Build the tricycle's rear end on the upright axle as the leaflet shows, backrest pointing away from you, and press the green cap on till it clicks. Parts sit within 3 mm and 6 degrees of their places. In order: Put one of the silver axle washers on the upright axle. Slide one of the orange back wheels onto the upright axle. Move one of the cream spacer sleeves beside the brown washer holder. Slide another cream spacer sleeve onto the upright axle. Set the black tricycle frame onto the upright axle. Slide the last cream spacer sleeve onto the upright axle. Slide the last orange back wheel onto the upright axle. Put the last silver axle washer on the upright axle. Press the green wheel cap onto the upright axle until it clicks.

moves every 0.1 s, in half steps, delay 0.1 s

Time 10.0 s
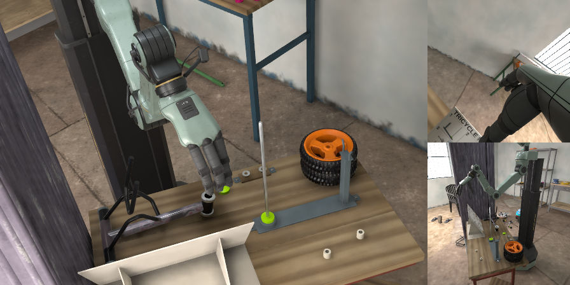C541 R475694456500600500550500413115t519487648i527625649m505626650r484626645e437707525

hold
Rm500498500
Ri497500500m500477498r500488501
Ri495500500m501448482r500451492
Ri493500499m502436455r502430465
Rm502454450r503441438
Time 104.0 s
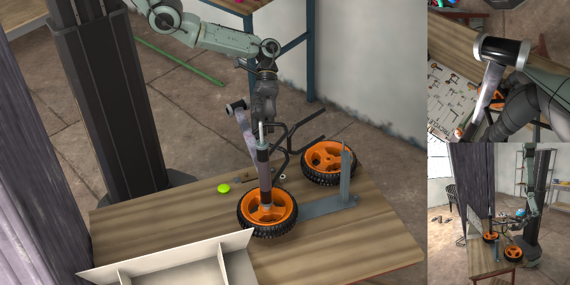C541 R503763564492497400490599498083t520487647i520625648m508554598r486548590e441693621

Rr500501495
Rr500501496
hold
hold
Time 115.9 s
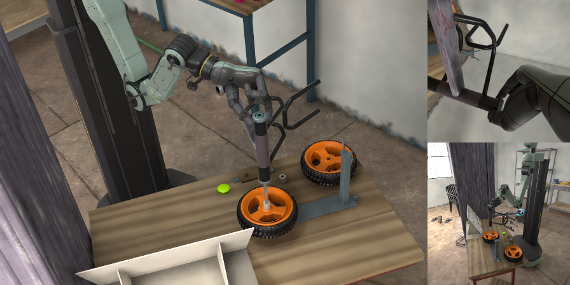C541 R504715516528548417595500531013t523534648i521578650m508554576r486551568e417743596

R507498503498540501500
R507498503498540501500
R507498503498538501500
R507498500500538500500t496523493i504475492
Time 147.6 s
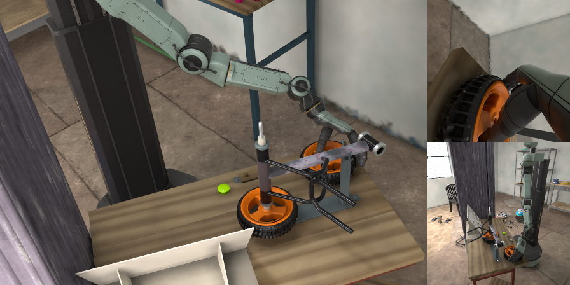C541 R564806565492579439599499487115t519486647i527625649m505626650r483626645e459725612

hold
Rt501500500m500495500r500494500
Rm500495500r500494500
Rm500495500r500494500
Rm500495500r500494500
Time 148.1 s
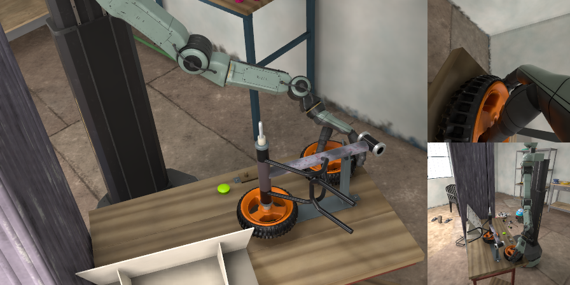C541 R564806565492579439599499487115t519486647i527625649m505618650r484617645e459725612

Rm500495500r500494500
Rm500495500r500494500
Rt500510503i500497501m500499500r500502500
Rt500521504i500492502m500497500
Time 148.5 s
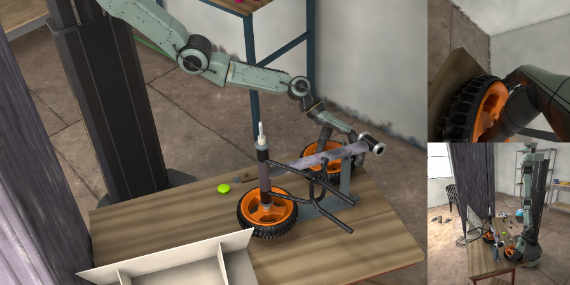C541 R564806565492579439599499487114t519486647i527624650m505614650r484609645e459725612

Rt501530505i500487503m500494500
Rt501531504i500485503m500491500
Rt501527503m500489500
hold
Rm500488500
hold
R502500499
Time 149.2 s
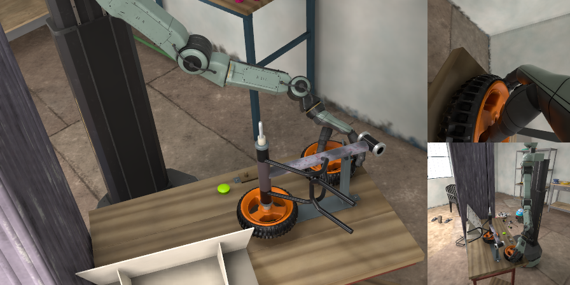C541 R563806565492579439599499487106t519493649i527621650m505616650r484614645e459725612

R502490499e504488500
R500474500e503472501
R500456500e500460500
R500448500e498458501
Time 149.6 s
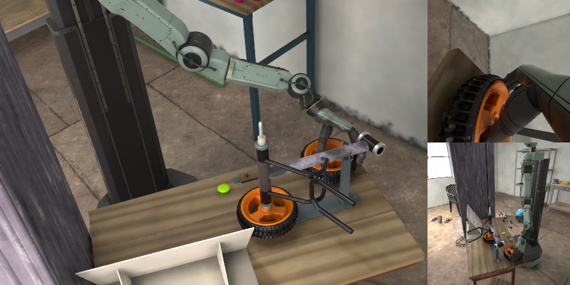C541 R564802565492579439599500487106t519493649i527621650m505616650r484614645e459722612

R500448500e496462500
R500456500e498462501
R500470500e507456500
Re509468499
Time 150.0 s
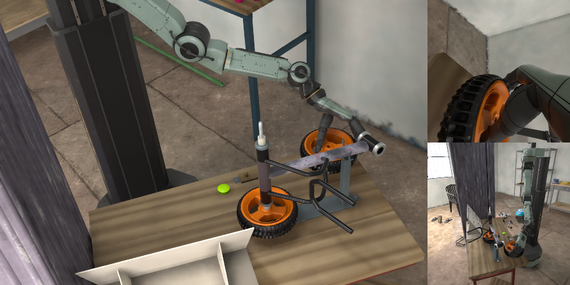C541 R564792565492579439599499487106t519493649i527621650m505616650r484614645e458714612

hold
hold
hold
hold
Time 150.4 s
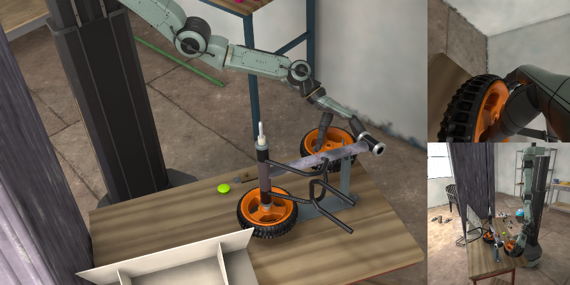C541 R564792565492579439599500487106t519493649i527621650m505616650r484614645e459709611

R489474497499506498500
R477448493499512498500
R469434488499514498500
R464426482497516499500
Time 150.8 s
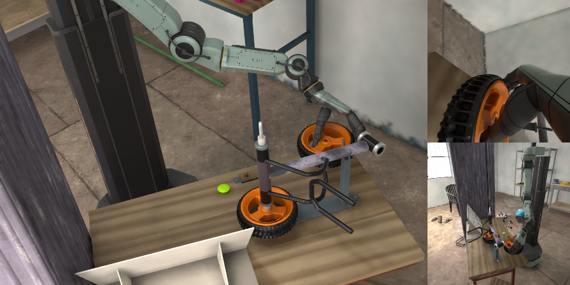C541 R560784564490579439598498481106t519493649i527621650m505616650r484614645e455714612

R459416475498516501500t500525503
R460404468499518503500
R460394461499518503500
R462390457500516504500
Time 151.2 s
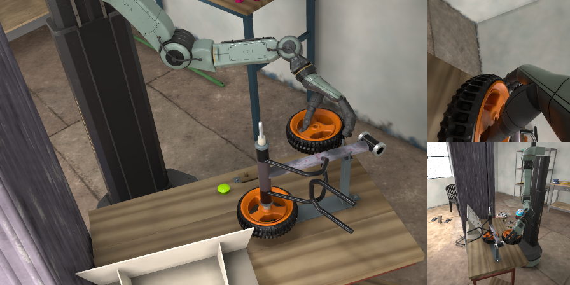C541 R551765559483579441595498469106t519493649i527621650m505616650r484614645e447719612

R467390457499514505500
R472388458498514504500
R472388458498512504500
R471388457499510503500
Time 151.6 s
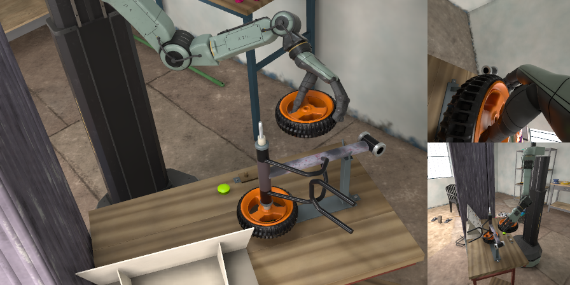C541 R544740550476578442592499460106t519493649i527621650m505616650r484614645e447718609

R468390451499508503500
R464396445499506503500
R455404434501506502500
R445416425501508502500
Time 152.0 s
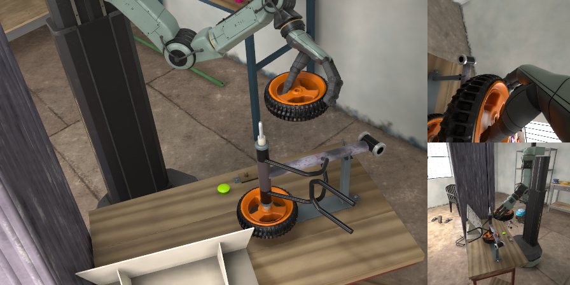C541 R536717539473578444590499456106t519493649i527621650m505616650r484614645e452714604

R438432421
R432448415500506500500
R429466417500506500500t499524503
R432484427500506500500
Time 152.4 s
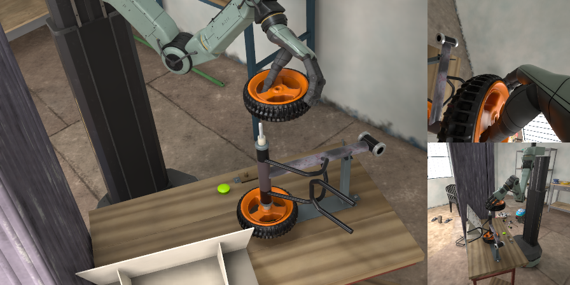C541 R522704521471579445588499452106t519493649i527621650m505616650r484614645e452712594

R445506444
R465524465
R482526485
hold
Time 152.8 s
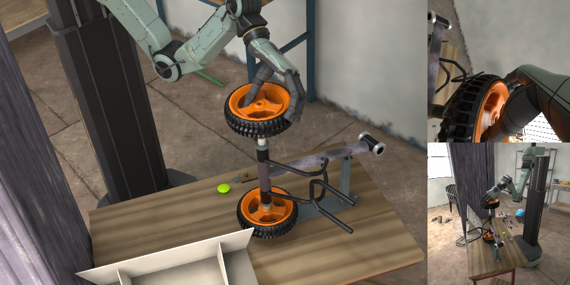C541 R511706510470579446587499451106t519493649i527621650m505616650r484614645e445714588

R500500500500502500500
hold
hold
R499504498
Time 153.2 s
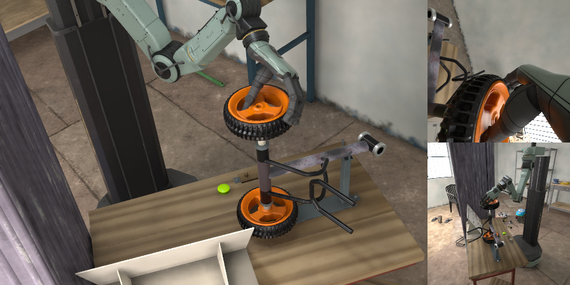C541 R511707510470579446587499450106t519493649i527621650m505616650r484614645e444714588

R499514498498500501500
R499518498497500502500
R499514498
R500508500t501523503i499487503
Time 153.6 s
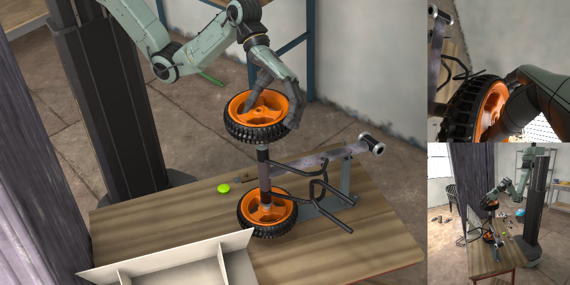C541 R510710509469578445587499450106t519493649i527621650m505616650r484614645e443715589

R500508500
R500506500
hold
R502500499
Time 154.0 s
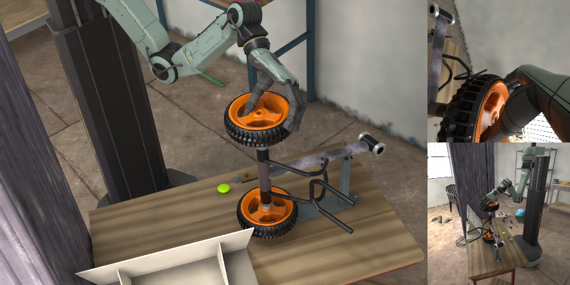C541 R511712509469578445587499450106t520493649i527621650m505615650r484614645e442716590

hold
R499498503
hold
R497498502
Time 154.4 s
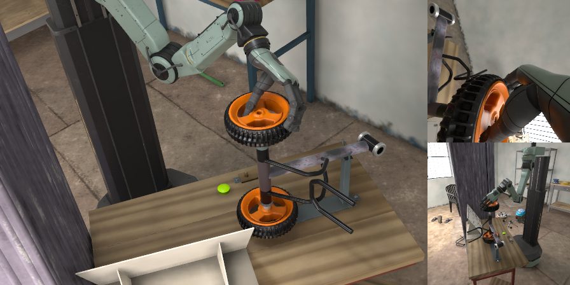C541 R511712510469578445587499450106t520492649i527621650m505615650r484614645e442716590

hold
R497498499t498523503i500486503
R496498498
R499502498
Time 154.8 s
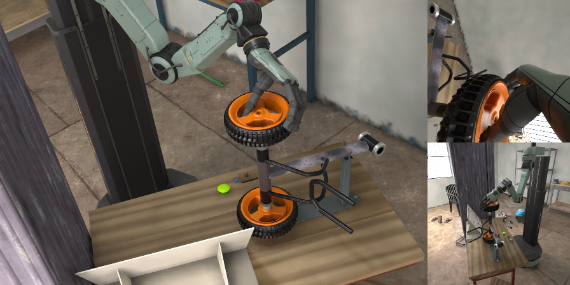C541 R510712510469578445587499450106t520492649i527621650m505615650r484614645e442716590

R500504500
R500506500
R500508500
R498508501
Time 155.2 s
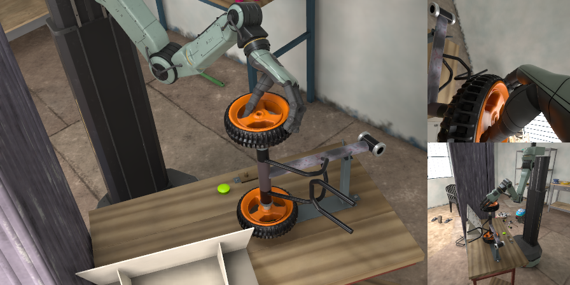C541 R511713509469578445586499450106t519492649i527621650m505615650r484614645e442716590

R498508501
R500506500
hold
hold
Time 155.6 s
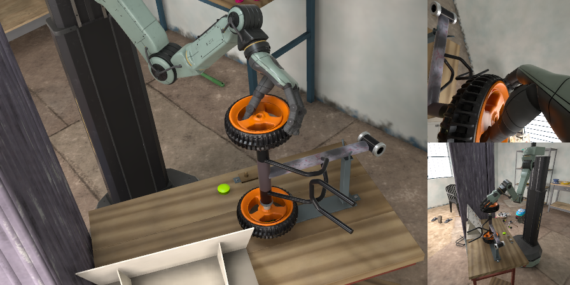C541 R511714509469578445586499450106t519492649i527621650m505615650r484614645e441717590

R498502501
R498520501
R499536498
R499538498
R497532499
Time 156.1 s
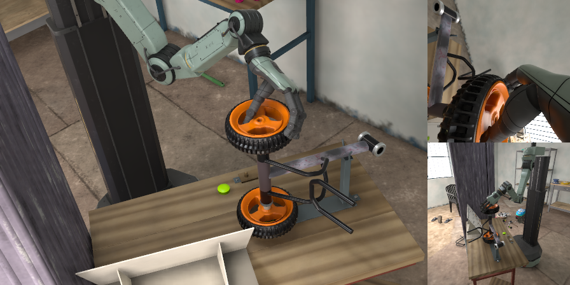C541 R511719510469578445586499450106t519492649i527621650m505615650r484614645e440718591

R497520499
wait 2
Rt500517503i500490503m500492501
Rt500506501i500497501m500497500
Rt500499500i500499500m500501500
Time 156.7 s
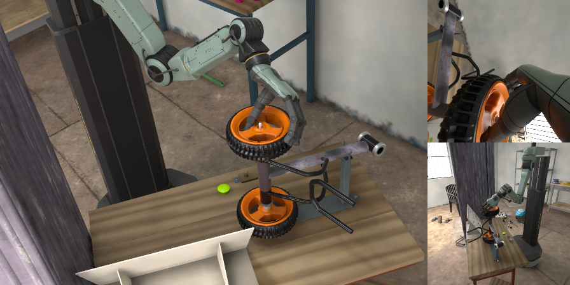C541 R511723510469578445586499450107t519492649i527622650m505615650r484614645e438720593

Ri500499500r500501500
Rm500501500r500502500
Rt500501500m500501500r500502500
Rt500499500i500500501m500503500r500504500
R500502500t500497499m500507500r500507500
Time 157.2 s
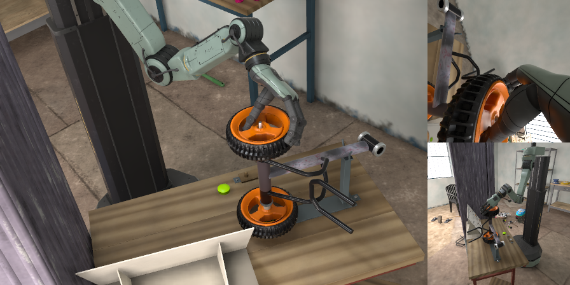C541 R510723510469578445586499450111t519490648i527624649m505617650r484616645e438720592

Rt500497499i500501500m500509500r500508500
Rt501498499m500506500r500507500
Rt501499500m500502500
Rt501500500r500502500
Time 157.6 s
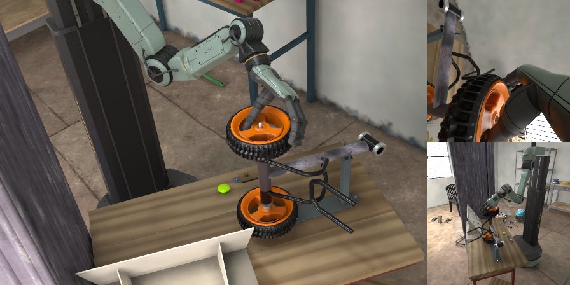C541 R510723510469578445586499450115t519487647i527626649m505626650r483625645e438720593

hold
hold
Ri500498501
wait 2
Ri500498501
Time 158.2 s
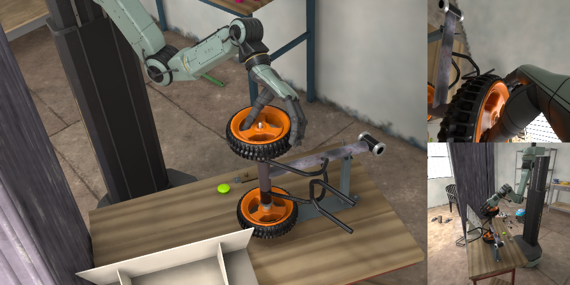C541 R511723510469578445587499450115t520487647i527625649m505626650r483626645e438720593

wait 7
Ri501498500
hold
hold
Ri500497501
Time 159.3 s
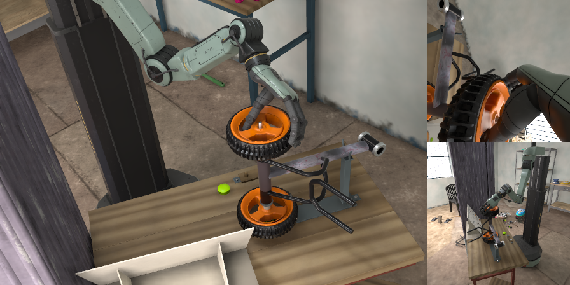C541 R510723510469578445587499450115t520487647i528623649m505626650r483626645e438720593

Ri500500501
hold
Ri500501500
Ri499500500
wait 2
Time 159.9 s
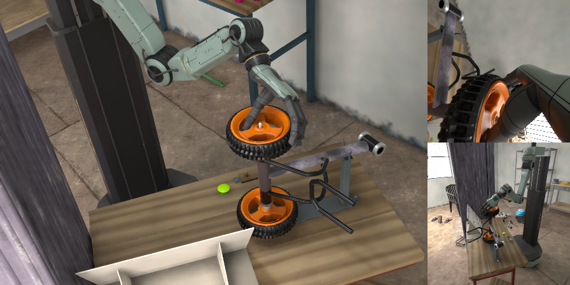C541 R511723510469578445587499450115t520487647i527626649m505626650r483626645e438720593

hold
Ri500498500
hold
hold
hold
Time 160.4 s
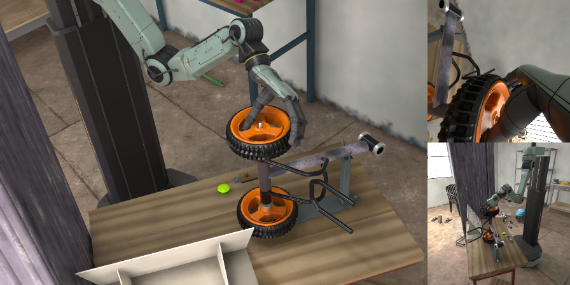C541 R510723510469578445587499450115t520487647i527624649m505626650r483626645e438720593

Ri500500501
hold
Ri500501500
hold
Ri501500500
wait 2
Ri500499500
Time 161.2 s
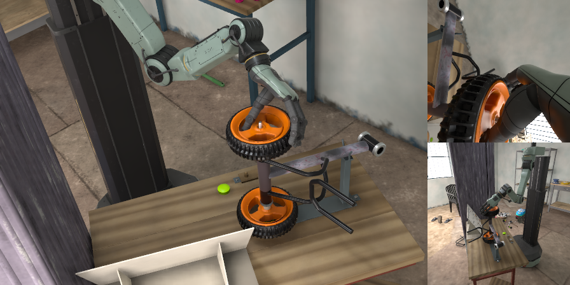C541 R510723510469578445587499450115t520487647i528625649m505626650r483626645e438720593

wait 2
R500496500
R500478500
R502458503
R511446519
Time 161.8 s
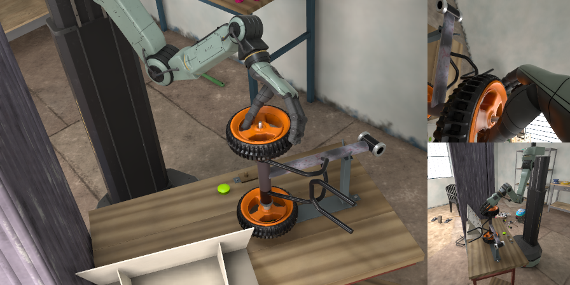C541 R510720510469578445587499450115t520487647i528625649m505626650r483626645e438719592

R521442539
R532448557
R534462564500500500500
R522480540
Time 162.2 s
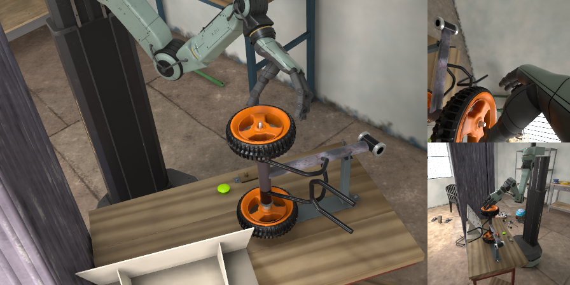C541 R516709519469578445587499450115t520487647i528625649m505626650r483626645e445716593

R507496512
hold
hold
hold
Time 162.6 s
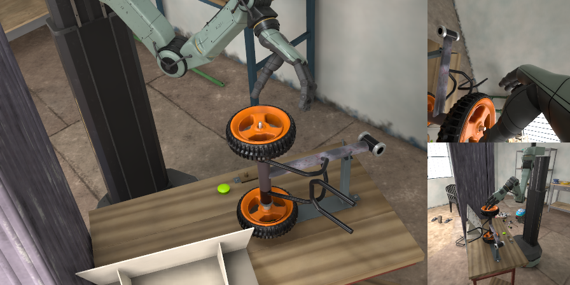C541 R518707522469578445587499450115t520487647i528625649m505626650r483626645e448715595

hold
hold
hold
hold
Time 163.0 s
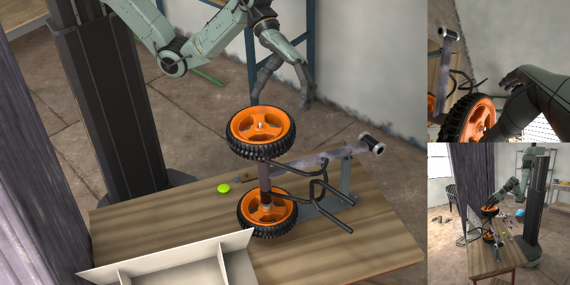C541 R518707523469578445587499450115t520487647i528625649m505626650r483626645e448715595

hold
hold
hold
hold
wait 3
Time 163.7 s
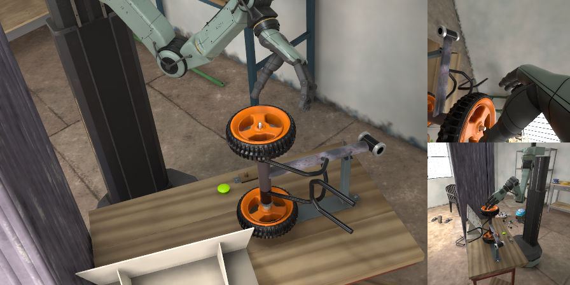C541 R518707523469578445587499450115t520487647i528625649m505626650r483626645e448715595

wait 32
Ri498501500m500489500r500496501
Ri496500500m500459491r500473499
Ri494500500m502435465r501433476
Ri494499500m503444447r503431446
Rm503471456r504458440
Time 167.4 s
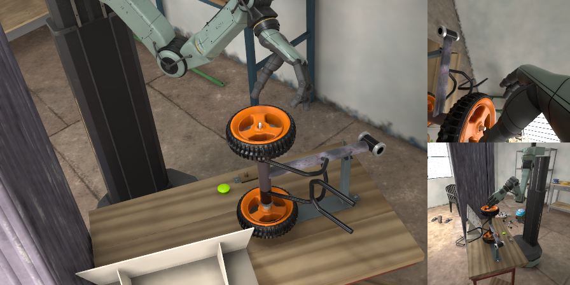C541 R518707523469578445587499450097t520487647i523625649m504581638r483590642e448715595

Rr502489460
Rm500497492
Rm500500494
R500502507t499508502i500498501
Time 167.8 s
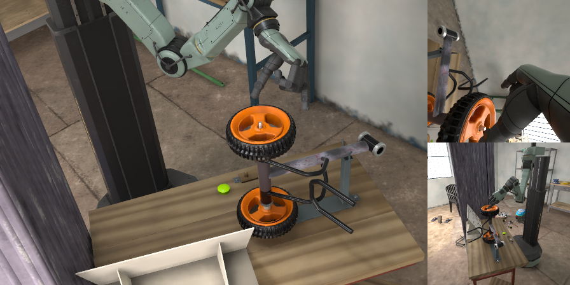C541 R518707523469578445587499450082t520487647i520625649m507552594r487548581e448715595

R505512527502496499500t500512501i500495501
R506526548503490498500t500514501i500492501
R506544564505486497500t500512500i500492500
R503560571506482494500t500510500i500494499
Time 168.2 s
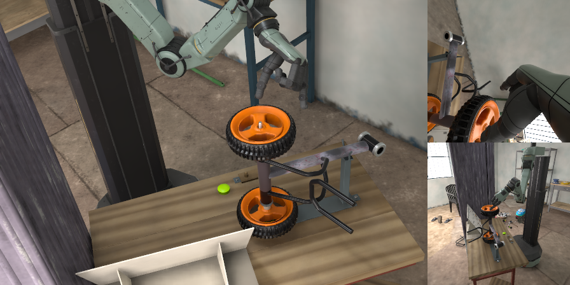C541 R519710528472579445588499453066t520499649i520616651m507553589r487548580e446717598

R497576568509476492500t500509499
R490590560514474492500t500510494i500495499
R480600547518476491500t501511486i500492500
R473604537523480491500t502510482i500490495
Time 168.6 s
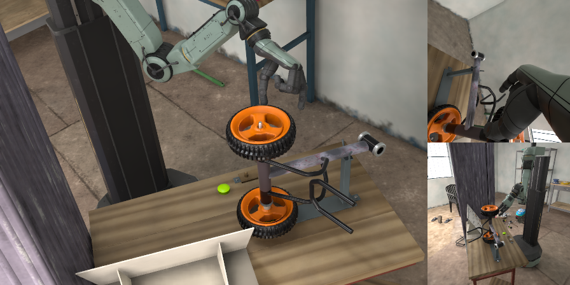C541 R519727543485583447595497469050t520512647i520609650m507553589r487548580e432726606

R469604526526484493500t501506488i500489490
R466604518529488494500t501506493i501491485
R467606511534492494500t501507498i502492486
R465606505536496494500i502491491
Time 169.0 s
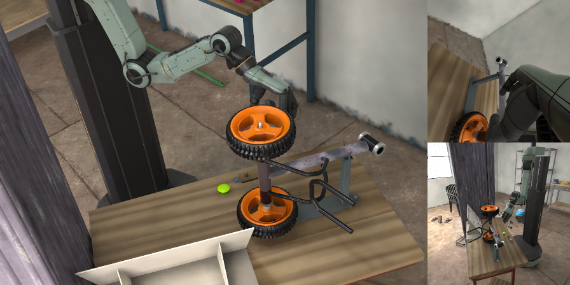C541 R513750551496592462598496481031t522523630i520594640m507553589r487548580e415732610

R464606498537500496500t500501499i500501501
R467604496539502495500t500503499i500499503m500500499r500500498
R470602497541504494500t499495500i500499498m501500500r500500499
R471600499541508494500t500499500i501498496m500500501
